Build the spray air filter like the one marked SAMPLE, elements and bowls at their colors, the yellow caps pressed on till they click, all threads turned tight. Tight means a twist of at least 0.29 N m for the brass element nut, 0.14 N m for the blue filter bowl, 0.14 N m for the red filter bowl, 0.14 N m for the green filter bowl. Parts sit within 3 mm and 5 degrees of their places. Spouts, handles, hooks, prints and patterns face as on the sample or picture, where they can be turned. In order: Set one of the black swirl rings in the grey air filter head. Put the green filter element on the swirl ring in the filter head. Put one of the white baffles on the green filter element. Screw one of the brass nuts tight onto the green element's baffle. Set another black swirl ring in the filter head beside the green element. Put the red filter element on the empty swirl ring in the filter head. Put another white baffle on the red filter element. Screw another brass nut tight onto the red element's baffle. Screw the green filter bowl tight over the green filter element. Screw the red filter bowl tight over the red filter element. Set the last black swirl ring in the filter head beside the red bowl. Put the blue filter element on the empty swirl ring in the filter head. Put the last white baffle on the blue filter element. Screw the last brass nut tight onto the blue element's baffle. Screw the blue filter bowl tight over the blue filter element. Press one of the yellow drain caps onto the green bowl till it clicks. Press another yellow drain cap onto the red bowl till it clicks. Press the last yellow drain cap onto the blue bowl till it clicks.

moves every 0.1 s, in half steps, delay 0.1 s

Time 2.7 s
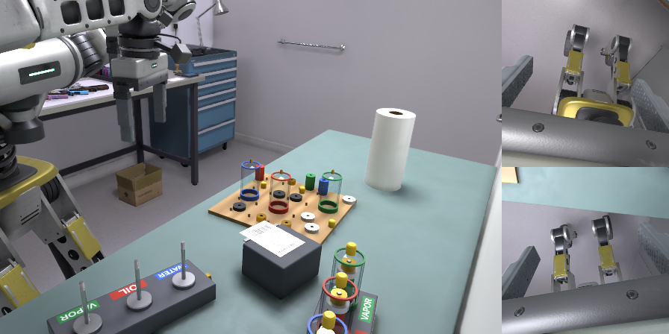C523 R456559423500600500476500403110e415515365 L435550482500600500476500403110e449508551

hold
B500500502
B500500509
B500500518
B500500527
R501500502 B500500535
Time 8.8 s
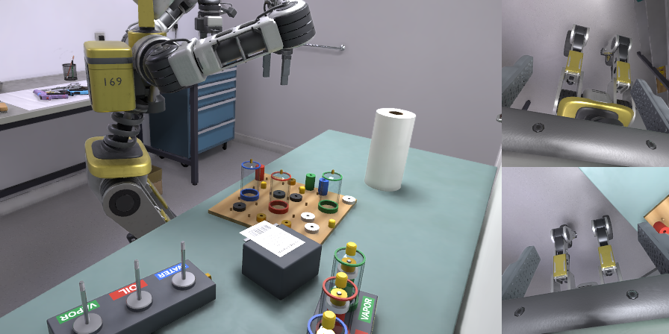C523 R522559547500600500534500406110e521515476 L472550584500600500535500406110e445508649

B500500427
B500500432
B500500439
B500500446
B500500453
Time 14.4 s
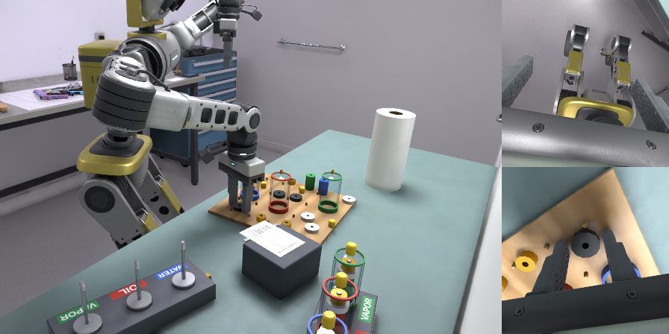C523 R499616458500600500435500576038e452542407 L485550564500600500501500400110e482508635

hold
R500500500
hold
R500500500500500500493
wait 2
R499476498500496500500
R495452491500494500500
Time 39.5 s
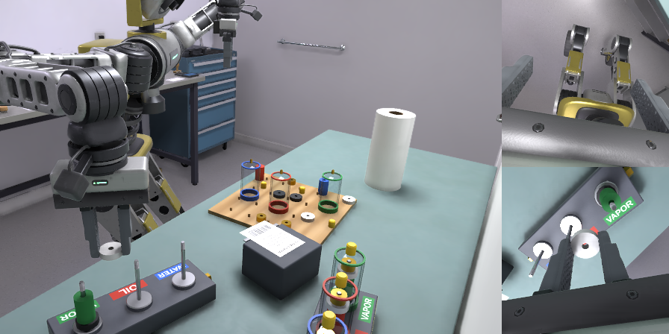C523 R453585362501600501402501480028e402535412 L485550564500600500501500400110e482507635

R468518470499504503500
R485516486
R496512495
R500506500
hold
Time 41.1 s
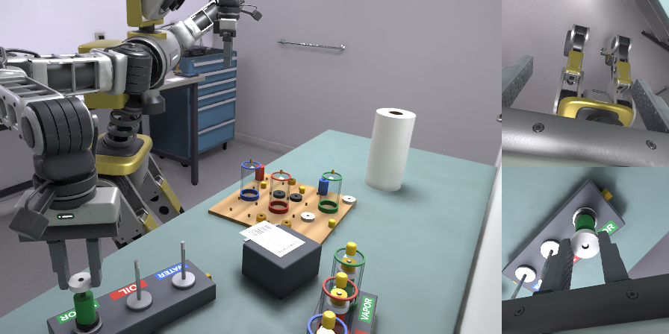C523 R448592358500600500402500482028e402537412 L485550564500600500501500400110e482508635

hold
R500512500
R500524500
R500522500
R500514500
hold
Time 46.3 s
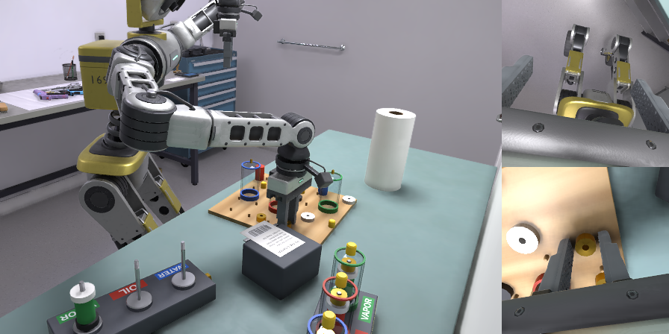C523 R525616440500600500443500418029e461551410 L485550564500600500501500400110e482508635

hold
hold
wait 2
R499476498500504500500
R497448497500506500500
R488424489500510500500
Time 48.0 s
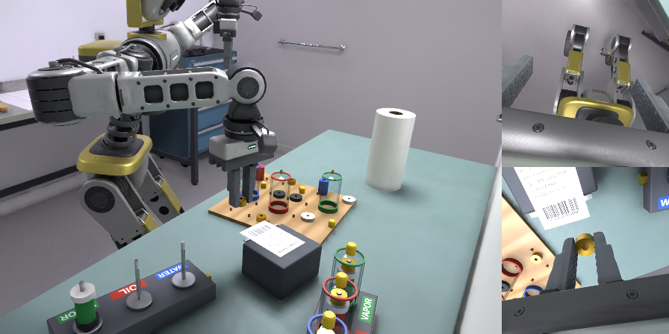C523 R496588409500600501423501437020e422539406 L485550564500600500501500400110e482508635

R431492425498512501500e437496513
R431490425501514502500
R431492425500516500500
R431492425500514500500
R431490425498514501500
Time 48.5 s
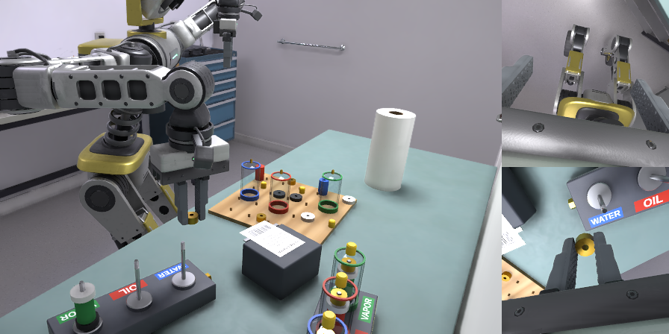C523 R477586388500600500415501448020e407537410 L485550564500600500501500400110e482507635

R431492425498514501500
R431494425500514500500
R431496425500514500500e487500506
R433500427499514503500e493502504
R442506436499514503500e500502500
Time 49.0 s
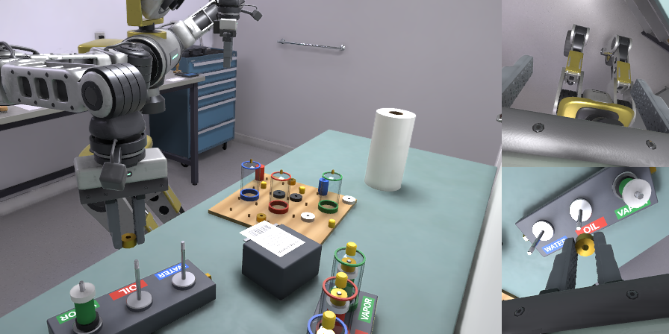C523 R457584367501600501409501459020e402536413 L485550564500600500501500400110e482508635

R455512451500512500500e500506500
R472516471500510500500e500504500
R487516485498506501500
R496512495
hold
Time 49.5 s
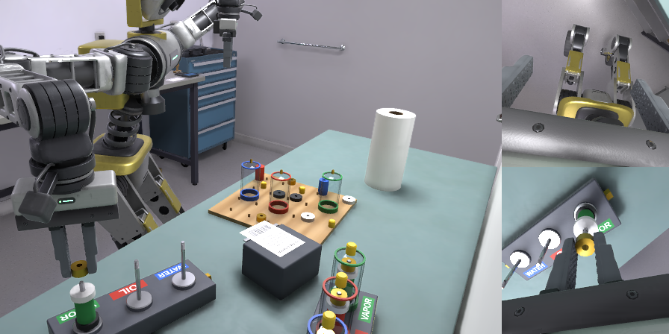C523 R448588357500600500405500468020e402537412 L485550564500600500501500400110e482508635

hold
R503500501
hold
hold
R500500500
R500502500500488500500
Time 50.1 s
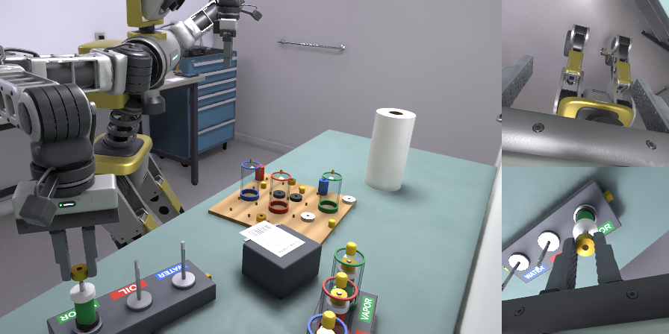C523 R448588358500600500405500468020e402537412 L485550564500600500501500400110e482508635

R500504500500474500500
R500506500500470500500
R500506500500472500500
R500508500500482500500
R500510500
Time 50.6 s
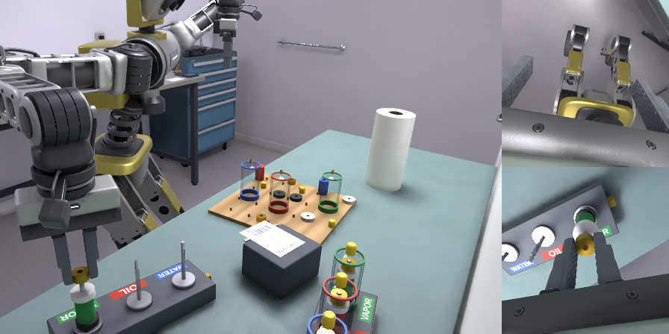C523 R449590358500600500415500447020e402537412 L485550564500600500501500400110e482508635

R500510500
R500510500
R500510500
R500512500
R500510500
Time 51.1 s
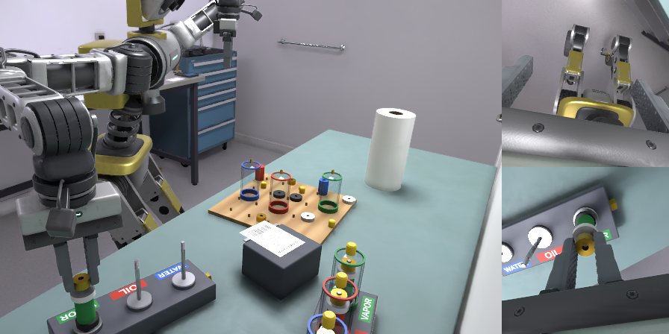C523 R449593358500600500415500447020e402537412 L485550564500600500501500400110e482508635

R500506500
R500500500
hold
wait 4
R500500500500544500500
R500500500500588500500
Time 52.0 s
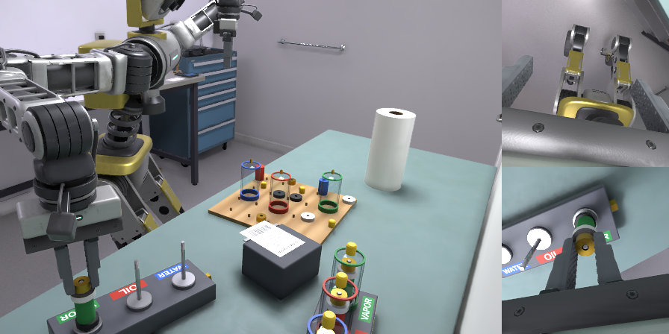C523 R449593358500600500413500450020e402537412 L485550564500600500501500400110e482508635

R500500500500602500500e500498500
R500500500500602500500
R500500500500604500500
R500500500500604500500e500500500
R500500500500602500500
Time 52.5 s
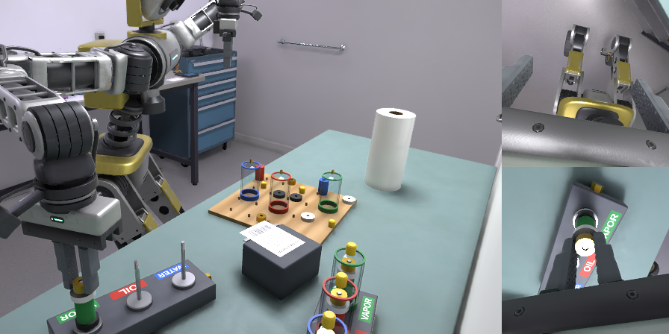C523 R448593358500600500410500544020e402536412 L485550564500600500501500400110e482508635

R500500500500602500500
R500500500500604500500
R500500500500604500500e500500500
R500500500500604500500
R500500500500604500500
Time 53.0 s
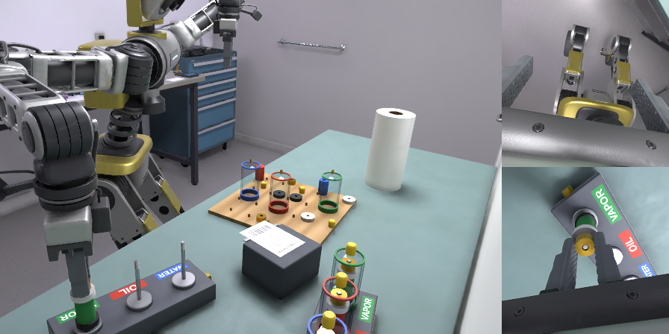C523 R448593358500600500486500599020e402535413 L485550564500600500501500400110e482508635

R500500500500604500500e500498500
R500500500500604500500
R500500500500604500500
R500500500500602500500
R500500500500602500500e500500500
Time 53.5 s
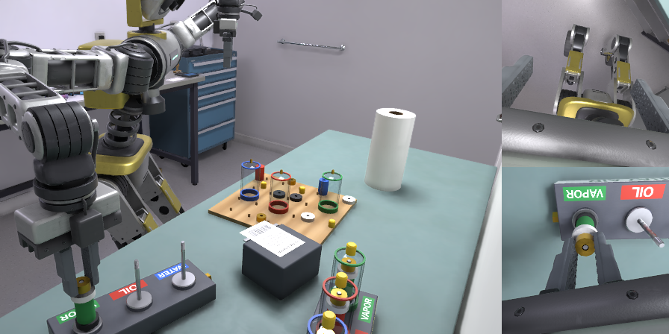C523 R448593358500600500575500566020e402533413 L485550564500600500501500400110e482508635

R500500500500604500500
R500500500500604500500
R500500500500604500500
R500500500500604500500e502496499
R500500500500604500500
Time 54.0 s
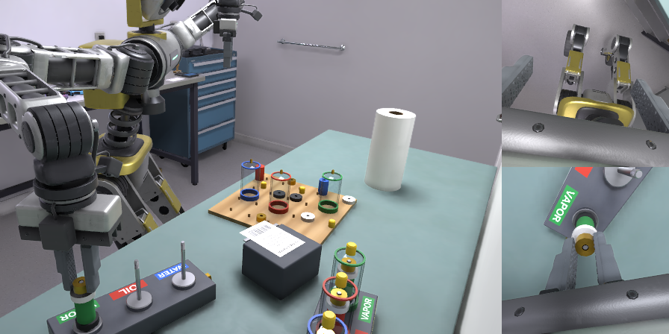C523 R448593358500600500597500474020e402532413 L485550564500600500501500400110e482508635

R500500500500604500500
R500500500500604500500e502494499
R500500500500602500500
R500500500500602500500
R500500500500604500500e502496499
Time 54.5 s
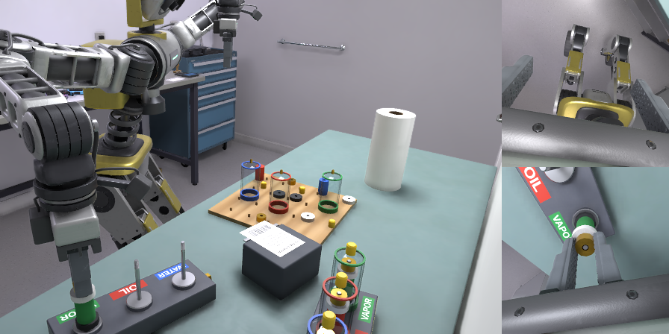C523 R449594358500600500532500405020e403529413 L485550564500600500501500400110e482508635

R500500500500604500500
R500500500500604500500
R500500500500596500500
R500500500500560500500
hold
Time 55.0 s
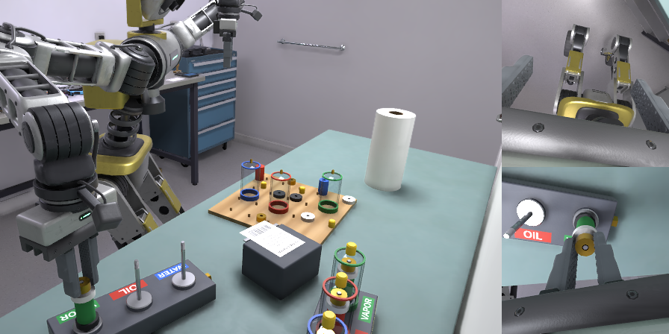C523 R449594358500600500444500417020e404527413 L485550564500600500501500400110e482508635

hold
R500500500500500500500
R500500500500500500510
hold
hold
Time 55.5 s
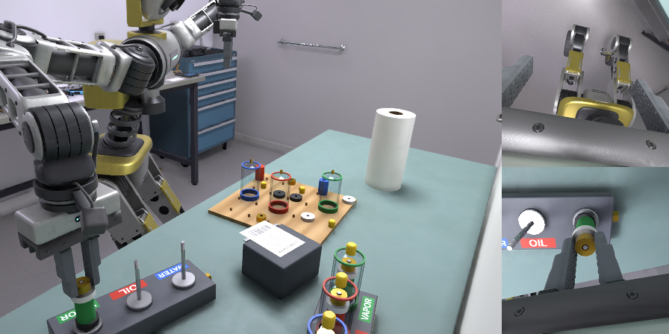C523 R449594358500600500441500420030e404527413 L485550564500600500501500400110e482508635

hold
R500500500500494500500
R500500500500456500500e497510499
R500500500500416500500
R500500500500400500500
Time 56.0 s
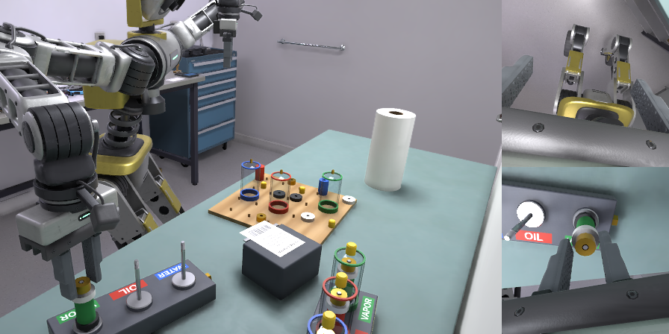C523 R449594358500600500470500405030e403528413 L485550564500600500501500400110e482508635

R500500500500396500500e497510499
R500500500500396500500
R500500500500396500500e497512499
R500500500500396500500
R500500500500396500500
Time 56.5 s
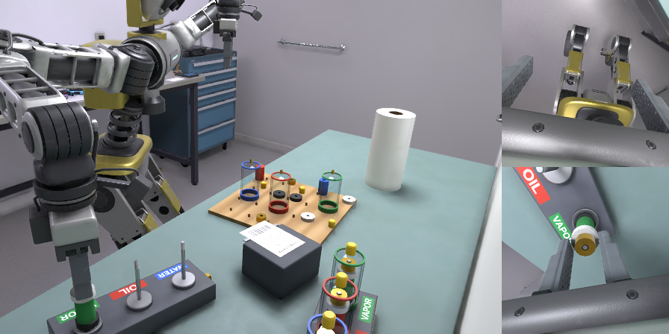C523 R449593358500600500563500422030e403531413 L485550564500600500501500400110e482508635

R500500500500396500500e499510498
R500500500500394500500
R500500500500394500500
R498500501500396500500e496508501
R500500500500396500500
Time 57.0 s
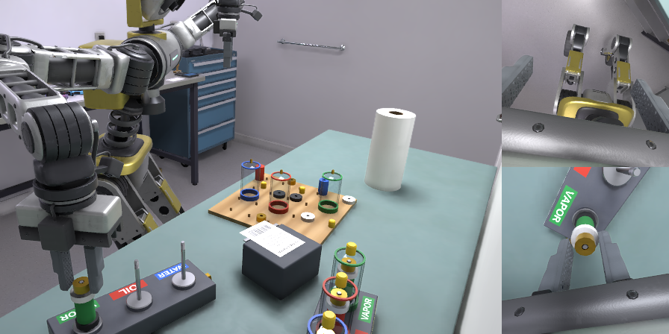C523 R448593358500600500599500511030e402533413 L485550564500600500501500400110e482508635

R500500500500396500500
R500500500499396498500e496506501
R500500500499396498500
R500500500500396500500
R500500500500396500500e501506497
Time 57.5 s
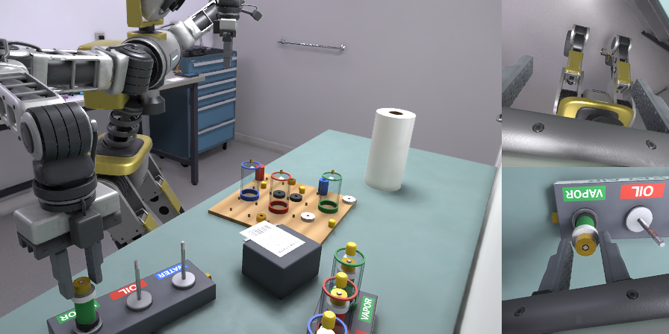C523 R448594358500600500545500589030e402534413 L485550564500600500501500400110e482508635

R500500500500396500500
R500500500500396500500e498508501
R500500500500396500500
R500500500500394500500
R500500500500394500500e498506501
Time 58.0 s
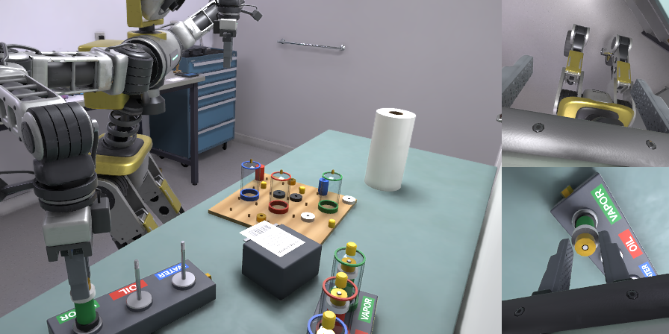C523 R448594358500600500450500586030e402535413 L485550564500600500501500400110e482508635

R500500500500396500500
R502500499500396500500
R500500500500396500500e500504500
R500500500500396500500
R500500500500396500500e498508501
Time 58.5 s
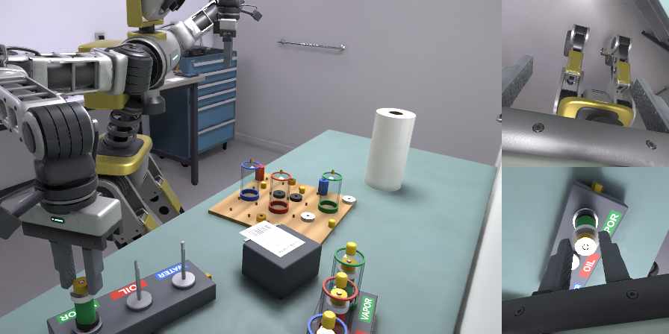C523 R449594358500600500400500505030e402536413 L485550564500600500501500400110e482508635

R500500500500396500500
R500500500500402500500
R500500500500440500500
R500500500500480500500
hold
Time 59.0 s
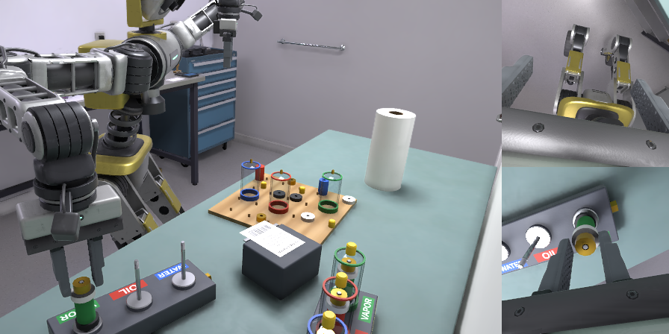C523 R449593358500600500419500442030e402537413 L485550564500600500501500400110e482508635

R500500500500500500470
hold
hold
hold
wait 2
R500500500500544500500e500502500
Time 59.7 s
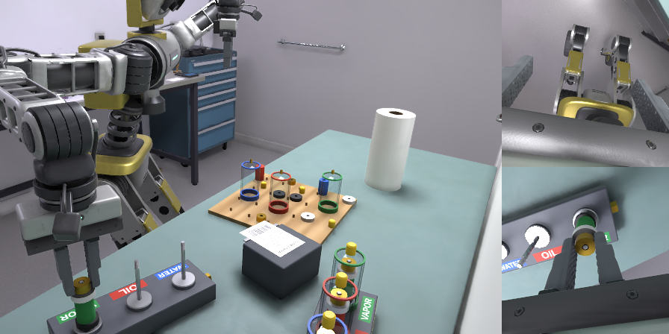C523 R449593358500600500419500442021e402537413 L485550564500600500501500400110e482508635

R500500500500588500500
R500500500500604500500e500498500
R500500500500604500500
R500500500500604500500e500500500
R500500500500604500500
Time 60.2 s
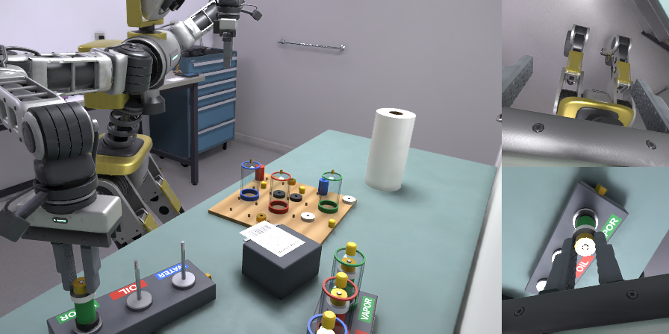C523 R448594358500600500405500530021e402536412 L485550564500600500501500400110e482508635

R500500500500604500500
R500500500500606500500e500500500
R500500500500606500500
R500500500500604500500
R500500500500604500500
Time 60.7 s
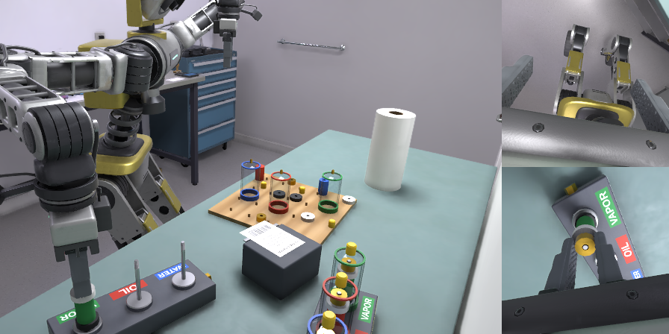C523 R448594358500600500473500596021e402535412 L485550564500600500501500400110e482507635

R500500500500604500500e502496499
R500500500500604500500
R500500500500604500500e500500500
R500500500500604500500
R500500500500606500500
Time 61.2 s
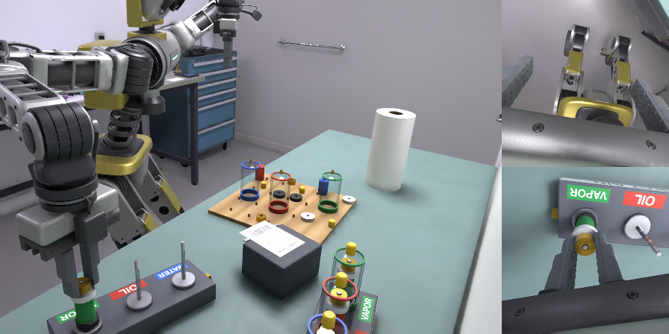C523 R448594358500600500566500575021e402534413 L485550564500600500501500400110e482508635

R500500500500606500500e502494499
R500500500500604500500
R500500500500604500500
R500500500500604500500e500498500
R500500500500604500500
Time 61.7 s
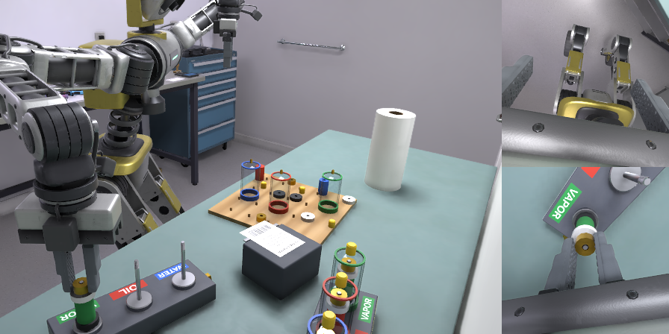C523 R448594358500600500599500485021e402532413 L485550564500600500501500400110e482508635

R500500500500604500500
R500500500500606500500e501492502
R500500500500606500500
R500500500500604500500e502496499
R500500500500604500500
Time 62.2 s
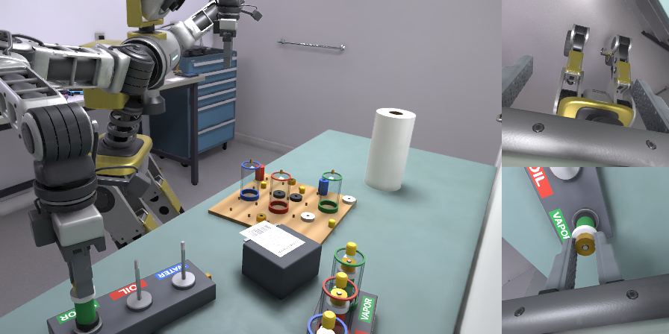C523 R449594358500600500541500409021e403530413 L485550564500600500501500400110e482508635

R500500500500604500500
R500500500500604500500e501492502
R500500500500604500500
R500500500500598500500
R500500500500560500500
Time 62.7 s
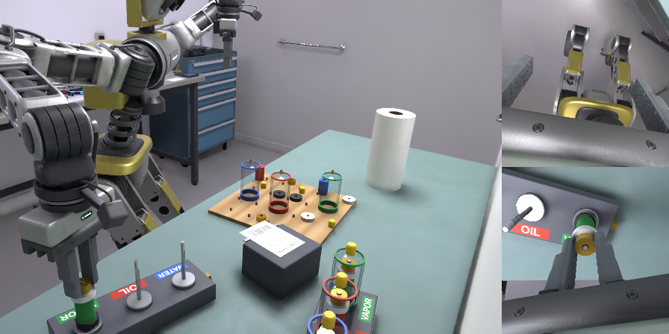C523 R448594358500600500448500415021e404527413 L485550564500600500501500400110e482508635

R500500500500520500500
hold
hold
R500500500500500500510
R500500500500500500509
hold
